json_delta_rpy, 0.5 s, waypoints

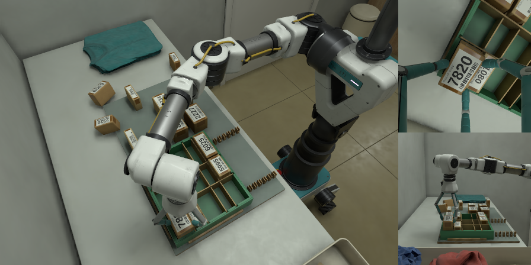R 680 58 113, 1 -8 -100, -100 0 -1, 65, tips 0 -37 200, 34 21 199, -33 22 199. Base. Camera 751 301 875, -28 -50 -82, -87 50 -1

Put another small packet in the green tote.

{"arm": {"position": {"x": -0.5, "y": -6.3, "z": -23.3}, "rotation": {"roll": 4.8, "pitch": 0.2, "yaw": 0.0}, "grip": 0.29, "thumb": {"thumb_x": 0.0, "thumb_y": 23.0, "thumb_z": -5.0}, "index": {"index_x": -11.6, "index_y": -15.9, "index_z": -3.5}, "middle": {"middle_x": 11.1, "middle_y": -16.0, "middle_z": -3.5}}, "base": {"forward": -0.1, "left": 0.1, "turn_left": 0.0}}
